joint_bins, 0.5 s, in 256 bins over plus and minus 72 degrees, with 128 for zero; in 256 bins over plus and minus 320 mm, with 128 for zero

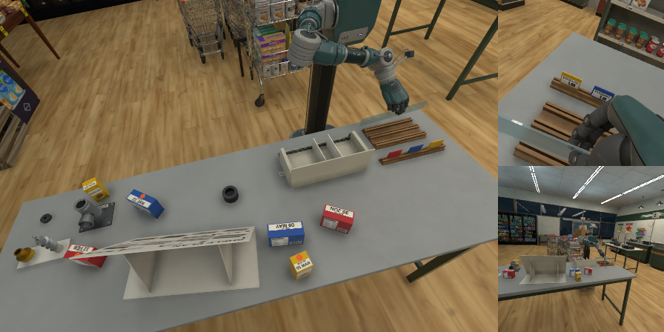R joints 97 30 -111 121 43 -61 114, 487 64 911, 0 33 -95, 100 1 1, 0, tips 15 39 124, 24 52 125, 6 53 125, -10 41 57, -22 41 52. Torso joints 658. Base. Camera 1157 -630 1603, -63 4 -78, 20 97 -11

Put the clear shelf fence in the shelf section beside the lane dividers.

142 120 139 129 147 118 129 0 128 128 128 128 128 128 128 128 128 128 128 128 128 128 128 128 128 128 128
